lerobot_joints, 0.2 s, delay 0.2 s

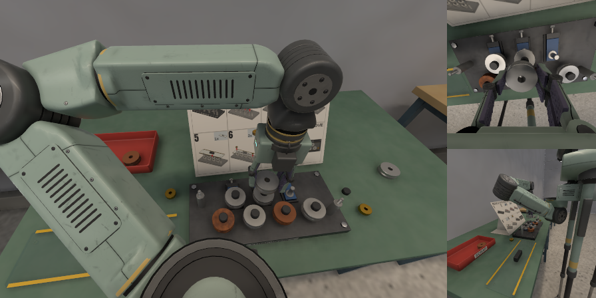R joints -49 115 58 138 50 91 -88, 444 -135 134, 0 1 -100, -14 -99 -1, 53. Torso joints 618. Base. Head -7 49. Camera 234 -10 495, 66 -8 -75, -12 -99 0
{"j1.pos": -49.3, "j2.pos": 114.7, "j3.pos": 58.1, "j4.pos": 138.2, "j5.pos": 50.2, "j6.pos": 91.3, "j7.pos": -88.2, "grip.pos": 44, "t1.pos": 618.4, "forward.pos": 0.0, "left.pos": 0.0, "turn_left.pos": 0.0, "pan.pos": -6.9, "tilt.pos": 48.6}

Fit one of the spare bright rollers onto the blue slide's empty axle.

{"j1.pos": -29.9, "j2.pos": 110.0, "j3.pos": 68.4, "j4.pos": 133.2, "j5.pos": 60.9, "j6.pos": 91.3, "j7.pos": -106.7, "grip.pos": 35, "t1.pos": 619.4, "forward.pos": -0.2, "left.pos": -0.1, "turn_left.pos": 0.0, "pan.pos": -6.9, "tilt.pos": 48.6}
